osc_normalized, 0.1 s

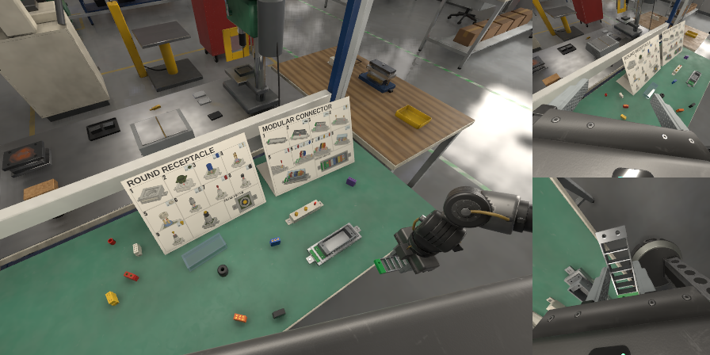R 284 -452 117, -1 0 -100, -100 0 1, 40. L 311 507 473, 76 -41 -50, -53 -84 -13, 110. Base. Head -11 52. Camera 129 -15 828, 60 -12 -79, -19 -98 0

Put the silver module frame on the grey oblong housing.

[0.000, 0.000, 0.000, 0.000, 0.000, 0.000, 0.99, -0.004, 0.000, 0.001, 0.000, 0.000, 0.000, -1.00, -0.005, 0.000, 0.045, 0.000, 0.000]
